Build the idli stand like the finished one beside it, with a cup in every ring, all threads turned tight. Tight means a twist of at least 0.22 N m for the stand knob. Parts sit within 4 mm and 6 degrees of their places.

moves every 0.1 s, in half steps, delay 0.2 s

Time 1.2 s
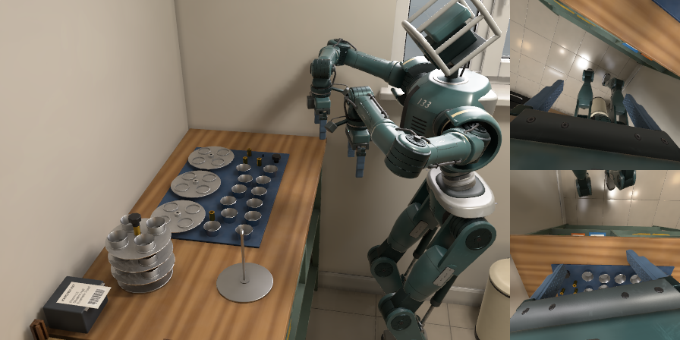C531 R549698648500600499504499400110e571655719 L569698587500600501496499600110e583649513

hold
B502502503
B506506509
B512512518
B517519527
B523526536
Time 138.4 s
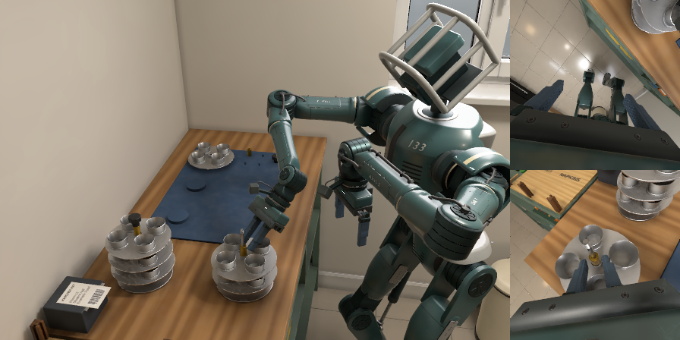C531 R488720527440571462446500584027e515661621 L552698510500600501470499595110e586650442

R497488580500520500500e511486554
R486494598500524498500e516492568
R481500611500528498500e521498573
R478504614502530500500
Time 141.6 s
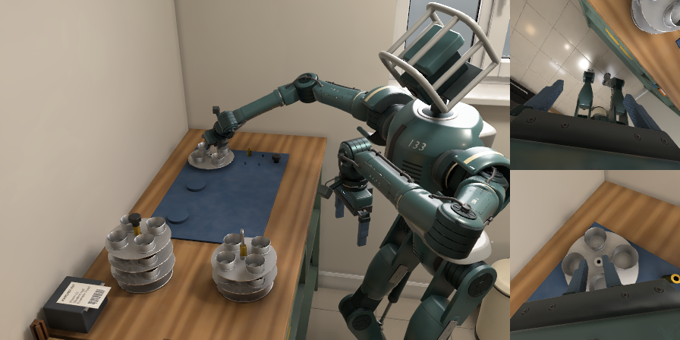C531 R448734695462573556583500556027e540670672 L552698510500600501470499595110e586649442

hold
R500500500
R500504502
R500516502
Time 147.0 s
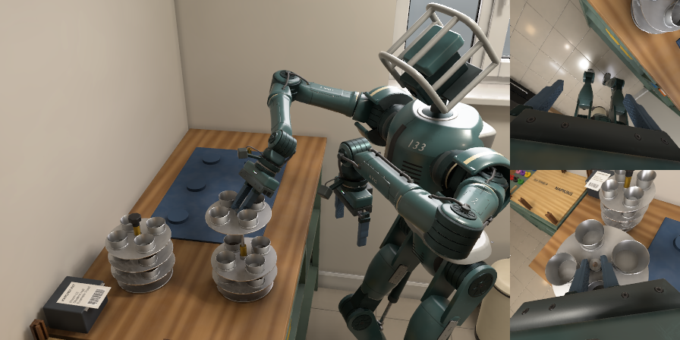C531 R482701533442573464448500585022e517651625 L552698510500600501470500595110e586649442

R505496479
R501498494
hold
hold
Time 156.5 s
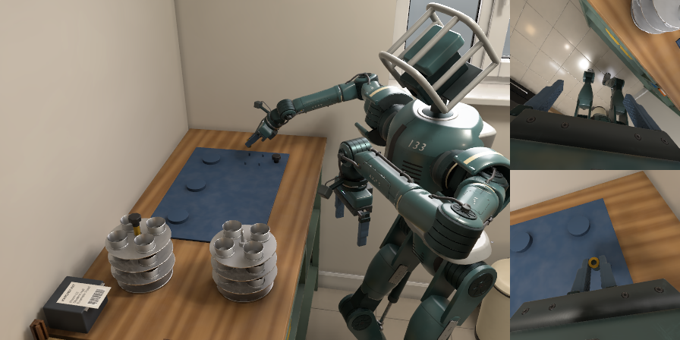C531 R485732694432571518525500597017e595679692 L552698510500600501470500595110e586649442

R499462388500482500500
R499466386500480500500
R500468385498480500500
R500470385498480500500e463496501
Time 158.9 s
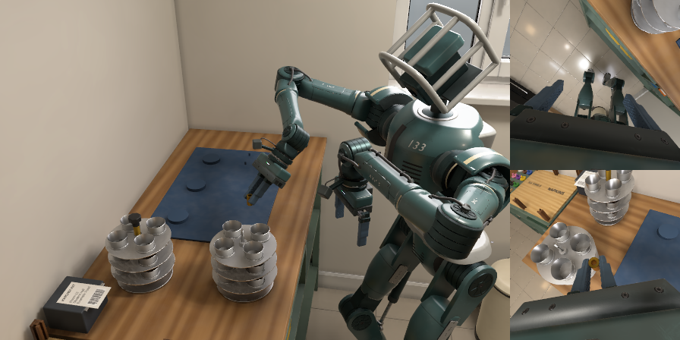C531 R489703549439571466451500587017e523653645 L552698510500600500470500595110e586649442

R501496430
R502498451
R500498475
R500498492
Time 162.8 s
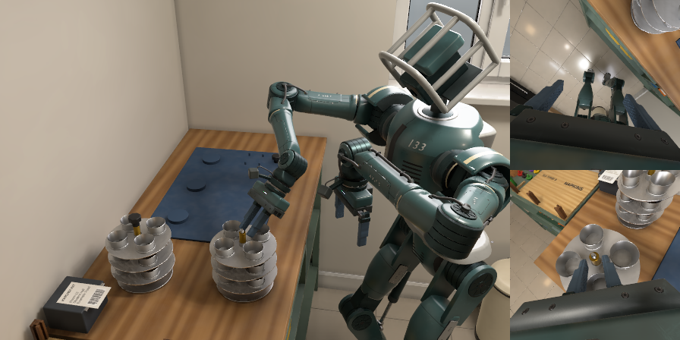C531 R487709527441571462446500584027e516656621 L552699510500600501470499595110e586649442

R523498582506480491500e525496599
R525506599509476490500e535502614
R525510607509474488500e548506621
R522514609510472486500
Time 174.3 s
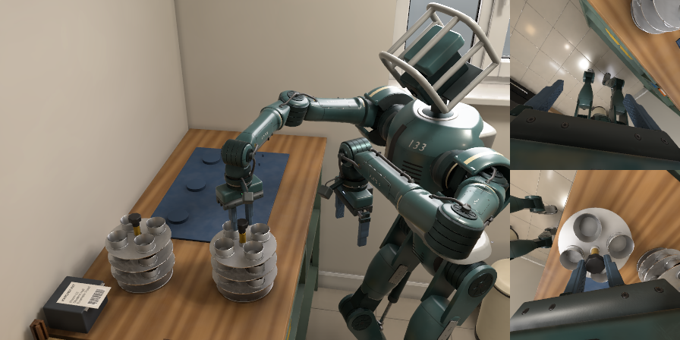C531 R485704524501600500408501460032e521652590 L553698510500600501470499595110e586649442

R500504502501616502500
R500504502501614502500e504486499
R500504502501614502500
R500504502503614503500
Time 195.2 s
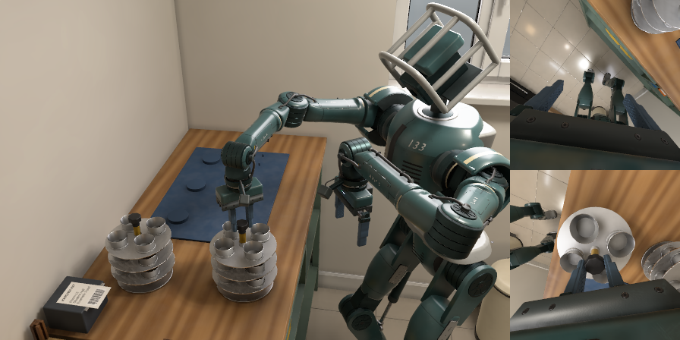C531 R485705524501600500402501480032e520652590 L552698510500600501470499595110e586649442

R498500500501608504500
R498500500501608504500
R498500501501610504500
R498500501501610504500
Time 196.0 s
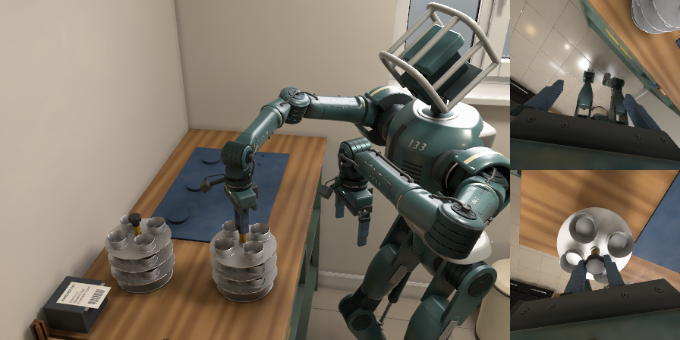C531 R485705524501600499479501598032e521649590 L553698510500600501470499595110e586649442

R498500501503610503500
R498500501503610503500
R498500501504610501500
R500500502502610500500
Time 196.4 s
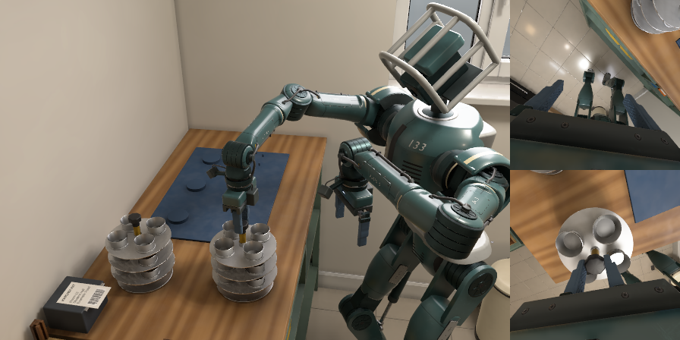C531 R485705524500600499554501584032e522646590 L553698510500600501470499595110e586649442

R500500502502608500500
R500500502502610500500
R500500502501610502500
R498500501501602502500e511484490
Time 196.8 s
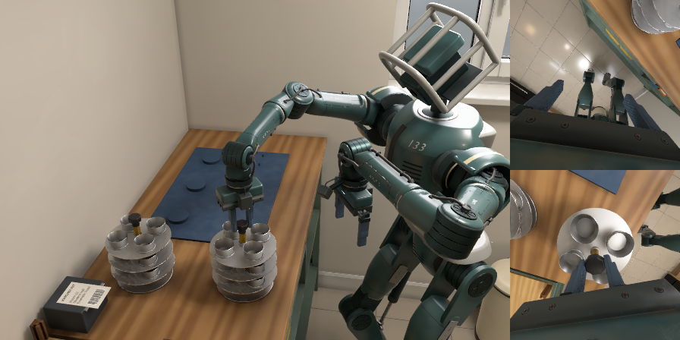C531 R485705524500600500598500521032e523645589 L552698510500600501470499595110e586649442

R498500501501566502500
hold
hold
R500500502500500502500
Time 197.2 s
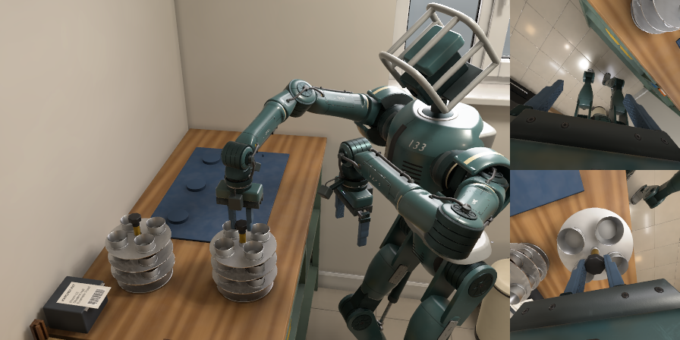C531 R485706524501600500596499472032e524643587 L552698510500600501470499595110e586649442

hold
hold
R500500502502500500514
hold
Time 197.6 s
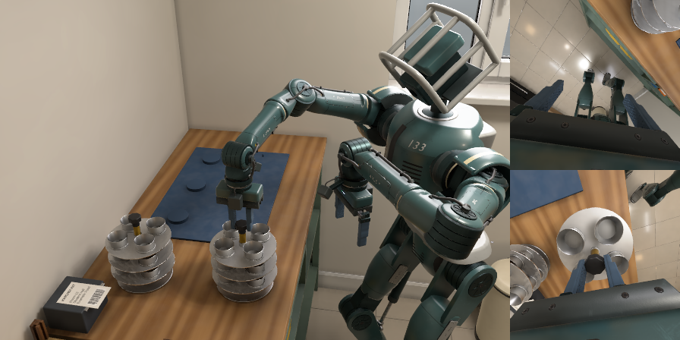C531 R485706524501600499596499472032e524643588 L552698510500600501470499595110e586649442

hold
R500500500
R500500500500492500500
R500500500500454500500
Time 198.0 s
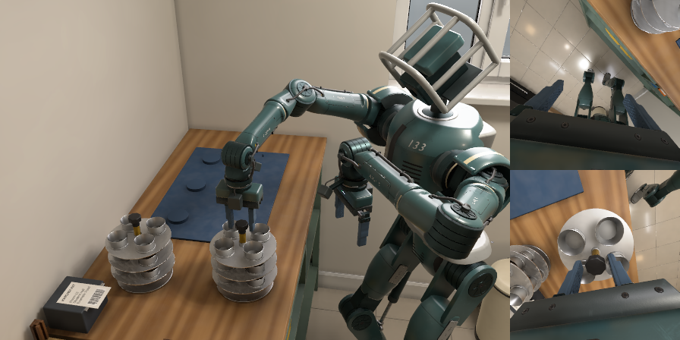C531 R485706525501600500596500472046e524643588 L552698510500600501470500595110e586649442

R500500500500412500500
R500500500500390498500
R500500500500384498500
R500500498500384498500
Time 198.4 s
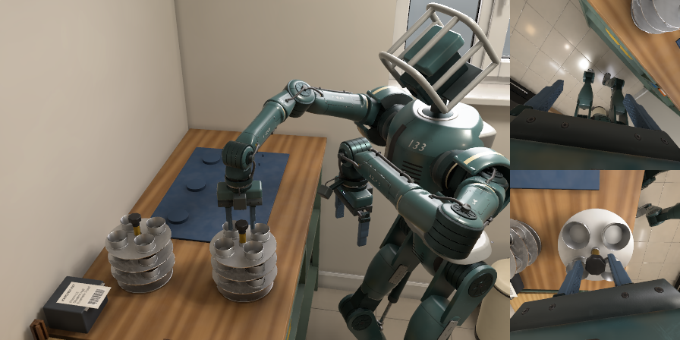C531 R485705525500600500597500524046e523644588 L552698510500600501470499595110e586649442

R500500498500384498500
R500500500500384498500
R500500502500384498500
R500502500500384498500
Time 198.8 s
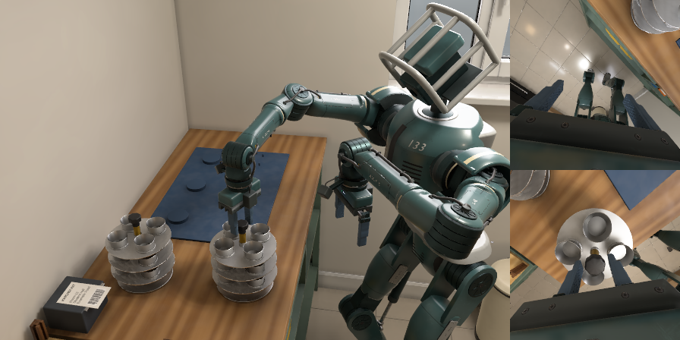C531 R485705524500600500548499588046e522647589 L552698510500600501470499595110e586649442

R500502500499384498500
R500500500499386498500
R500500500500386500500
R500500498500384500500
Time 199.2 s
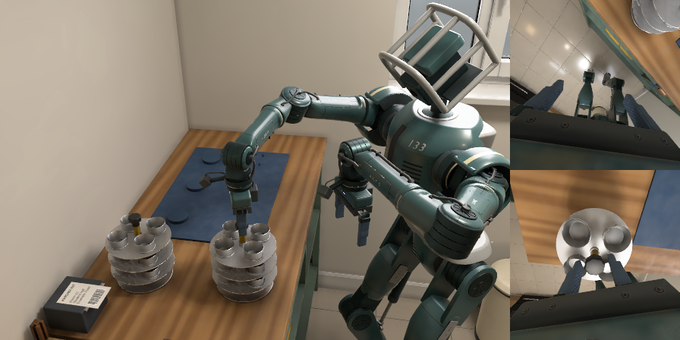C531 R485706525501600500467500594046e521649590 L552698510500600501470499595110e586649442

R500500500500384498500
R500500500500386498500
R500500500500384498500
R500500500500384498500e500502500
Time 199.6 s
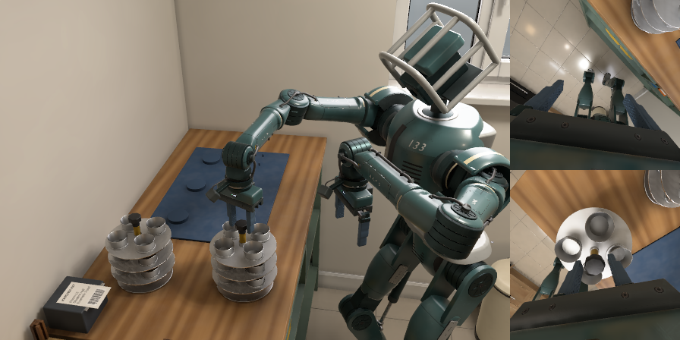C531 R485705524500600500413500548046e521651590 L552698510500600501470499595110e586649442

R500500500500384498500
R500500500500384498500
R500500500500386498500
R500500500500386498500
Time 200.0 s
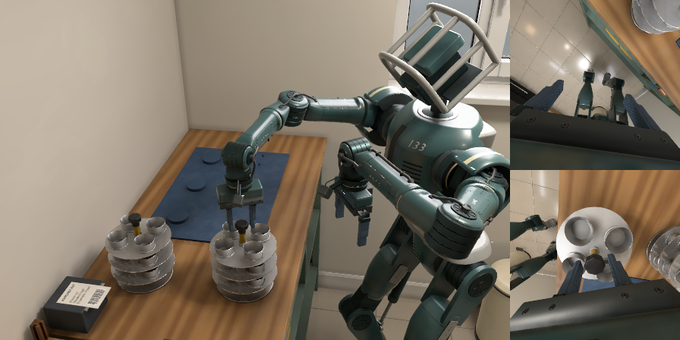C531 R485705524500600500405500468046e520652591 L552698510500600501470499595110e586649442

R500500500500384498500
R500500500500384498500
R500500500500384498500
R500500500500382498500
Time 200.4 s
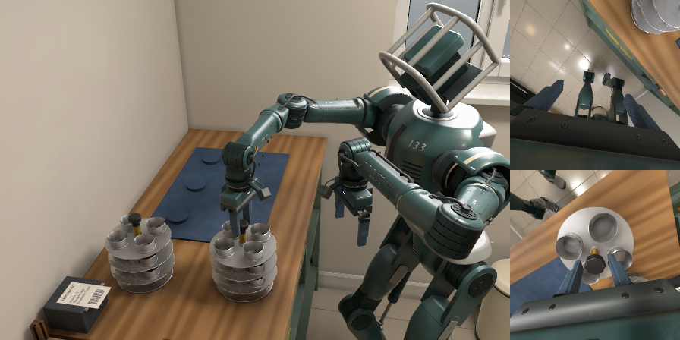C531 R485705524500600500459500409046e520654591 L552698510500600501470499595110e586649442

R500500500500390498500
R500500500500422498500
R500500500500456500500
R500500500500482500500
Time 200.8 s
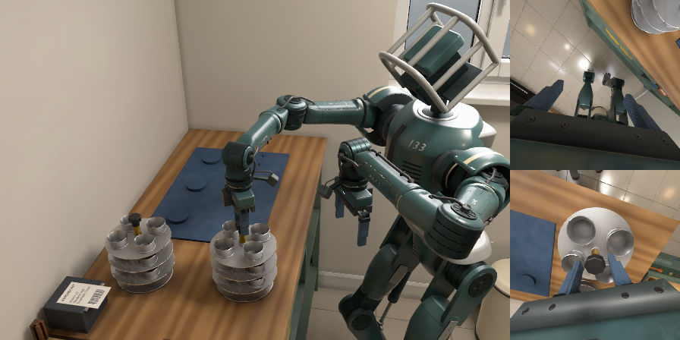C531 R485705524500600500537500407046e520655591 L552698510500600501470499595110e586649442

hold
hold
R500500498500500500460
R500500500500500500460
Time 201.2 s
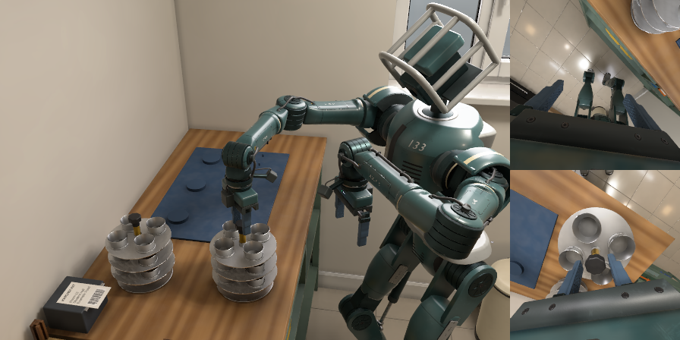C531 R485705525500600500548500412046e519655591 L552698510500600501470499595110e586649442

R500500500500500500460
R500500500500500500464
hold
hold
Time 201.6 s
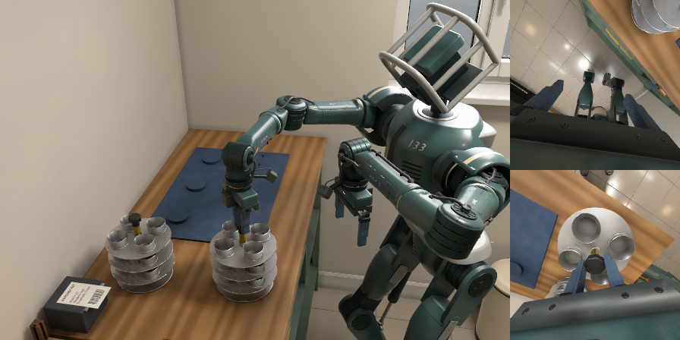C531 R485705524500600500548500413032e519656591 L552698510500600501470499595110e586649442

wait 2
R500500500500544500500
R500500500500588502500
R500500500500610502500e502488500
R500500500500610502500
R500500500500608502500
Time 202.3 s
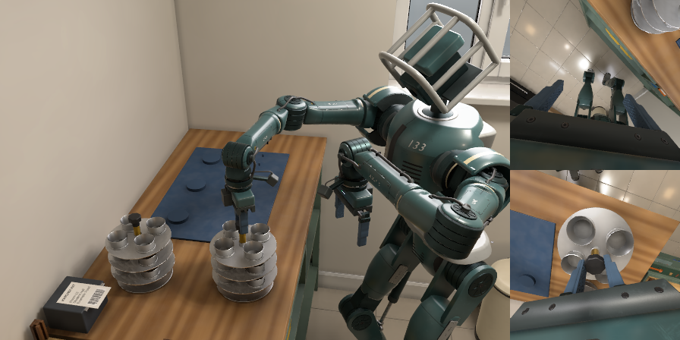C531 R485705524500600500520500402032e520655591 L552698510500600501470499595110e586649442

R500500500500608502500
R500500500500610502500
R500500500499610504500
R500500500499610504500
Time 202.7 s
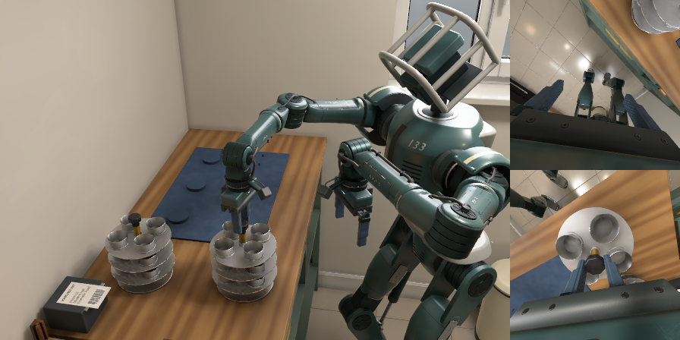C531 R485706524501600500437501422032e520653590 L552699510500600501470500595110e586649442

R500500500499610504500
R500500500499610504500
R500500502501610504500e504486501
R500500502501610504500
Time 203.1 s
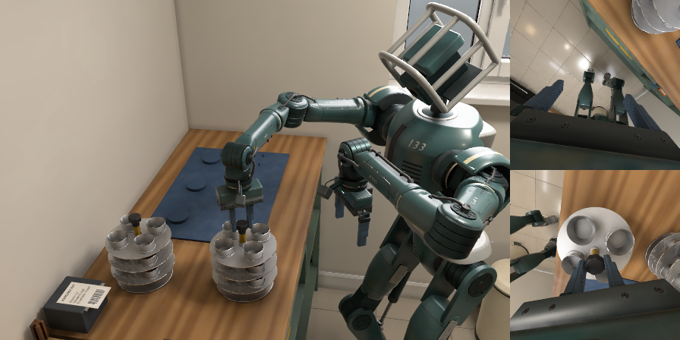C531 R485706524501600500402501481032e520653590 L552699510500600501470499595110e586649442

R500500502501610504500
R500500502501610504500
R500500502503610505500
R500500502503610503500
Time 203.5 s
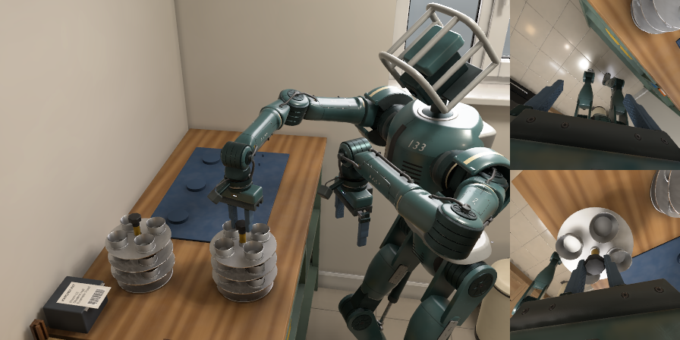C531 R485706524501600499417502556032e521651591 L552699510500600501470499595110e586649442

R500500502503610503500
R500500502503608503500
R500500502504610501500e509486490
R500500502504612501500
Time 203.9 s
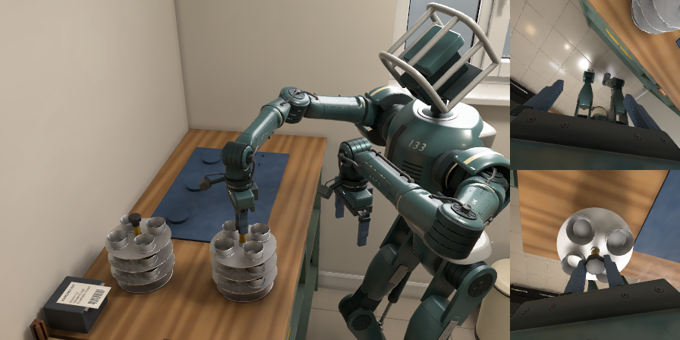C531 R485706524501600499481501598032e521649591 L552698510500600501470499595110e586649442

R500502502504604501500
R500504502502566500500
R500508502502528500500
R500510502502524500500
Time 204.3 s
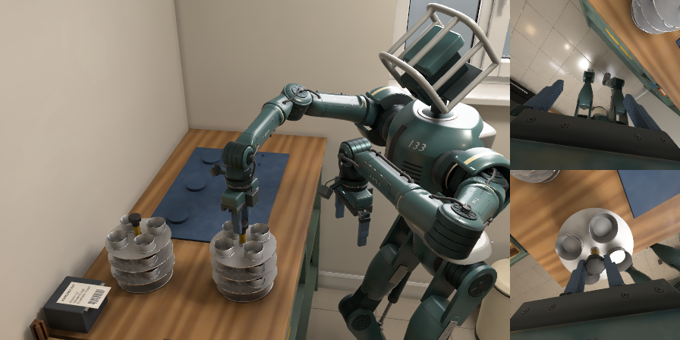C531 R485706524500600499556501583032e522647590 L553698510500600501470499595110e586649442

R500510502502538500500
R500510502500548500500
R500510502500550500500
R500510502500548500500
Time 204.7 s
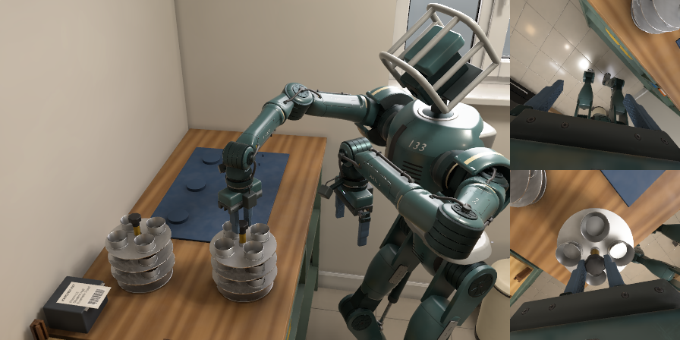C531 R485706524500600500574500567032e523646589 L553698510500600501470499595110e586649442

R500510502500546500500
R500510502500532500500
hold
hold
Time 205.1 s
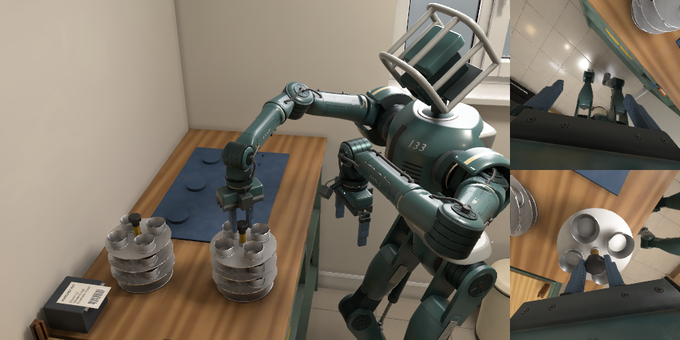C531 R485706524500600500593500537032e523645589 L553698510500600501470499595110e586649442

hold
R500510502500502500514
hold
hold
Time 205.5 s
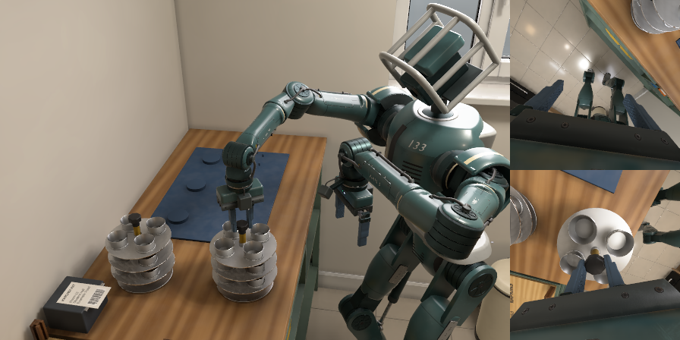C531 R485706524500600500594500534034e523645589 L553698510500600501470499595110e586649442

hold
R500488500
R498472500
R500456500
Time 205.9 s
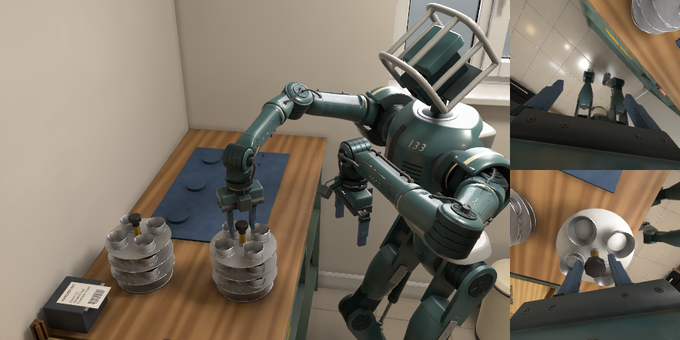C531 R485707525500600500594500534046e523646589 L552698510500600501470499595110e586649442

R504444501500498500500
R516438510500490500500
R531444524500478498500
R546458538500468498500
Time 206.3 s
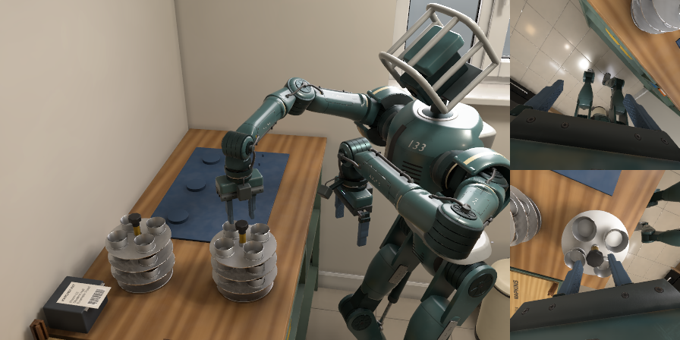C531 R486696525500600500593500536046e524640590 L552698510500600501470499595110e586649442

R556470547500464500500
R562478550500466500500
R560484548500470498500e508468568
R553490542500476498500
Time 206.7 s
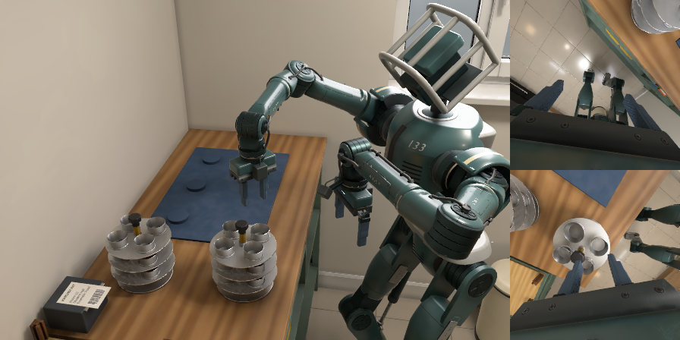C531 R497688535499600500582501557046e525632605 L552698510500600501470499595110e586649442

R539496532500486498500
R524500520
R512500509
R504500501500500500500
